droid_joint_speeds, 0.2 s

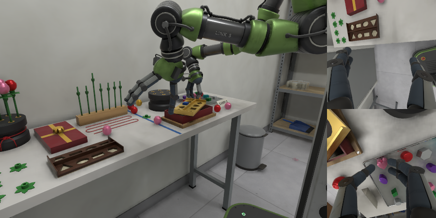R joints -1 14 65 21 -111 35, 483 -178 46, 3 -2 -100, 85 -52 4, 28, tips 0 -23 145, 12 22 146, -12 22 147. L joints 29 -14 116 20 -109 33, 390 351 161, 38 23 -90, -41 -83 -38, 126, tips 0 75 145, 12 -74 147, -12 -74 147. Torso joints 788. Base. Camera 63 819 334, 50 -81 -31, -85 -52 -1

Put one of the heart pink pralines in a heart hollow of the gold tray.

[0.00, 0.08, -0.26, -0.05, 0.15, -0.11, 0.78, 0.000, 0.000, 0.000, 0.000, 0.000, 0.000, 0.000, 0.000, 0.000, 0.00, 0.00, 0.00, 0.00, 0.00, 0.00, 0.00, 0.000, 0.000, 0.000, 0.000, 0.000, 0.000, 0.000, 0.000, 0.000, 0.000, 0.000, 0.000, 0.00]
